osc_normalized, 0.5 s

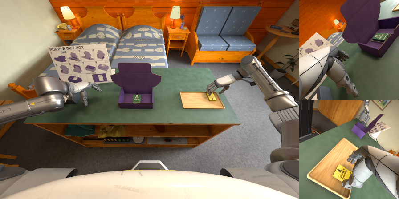R 631 -480 68, 0 0 -100, -1 100 0, 66, tips 12 10 134, 25 92 136, 7 92 136, -11 92 131. L 549 355 129, 4 -2 -100, -93 35 -5, 104, tips 9 10 133, 25 -113 135, 6 -112 135, -11 -113 131. Base. Head 0 52. Camera 159 -1 625, 60 0 -80, 0 -100 0

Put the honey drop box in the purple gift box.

[0.000, 0.000, -0.254, 0.000, 0.003, 0.000, -0.28, 0.000, 0.000, 0.000, 0.000, 0.000, 0.000, 0.000, 0.000, 0.000, 0.000, 0.000, 0.000, 0.000, 0.000, 0.000, 0.000, 0.000, 0.000, -1.00, 0.000, 0.000, 0.000, 0.000, 0.000, 0.000, 0.000, 0.000, 0.000, 0.000, 0.000, 0.000, 0.000, 0.000, 0.000, 0.000, 0.000]
